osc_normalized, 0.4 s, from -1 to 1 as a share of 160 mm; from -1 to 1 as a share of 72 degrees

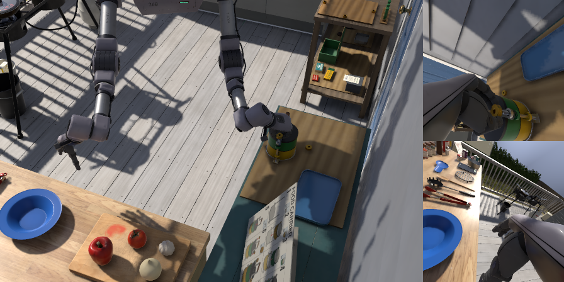R 576 -420 261, 13 -3 -99, -84 -53 -9, 96, tips 15 -12 123, 26 105 124, 5 106 125, -16 106 122, -40 102 103. L 480 396 176, -37 6 -93, 0 -100 -6, 21, tips 14 -28 125, 22 -64 125, 5 -63 125, -12 -43 56, -28 -40 51. Base. Camera 1771 -82 1500, -70 10 -71, 14 99 1

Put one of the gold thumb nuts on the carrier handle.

[0.000, 0.000, 0.000, 0.000, 0.000, 0.000, -1.00, 0.000, 0.000, 0.000, 0.000, 0.000, 0.000, 0.000, 0.000, 0.000, 0.000, 0.000, 0.000, 0.000, 0.000, 0.000, 0.004, 0.005, -0.060, 0.000, -0.016, 0.000, 0.88, 0.000, 0.000, 0.000, 0.000, 0.000, 0.000, 0.000, 0.000, 0.000, 0.000, 0.000, 0.000, 0.000, 0.000, 0.000, 0.000, 0.000, 0.000]
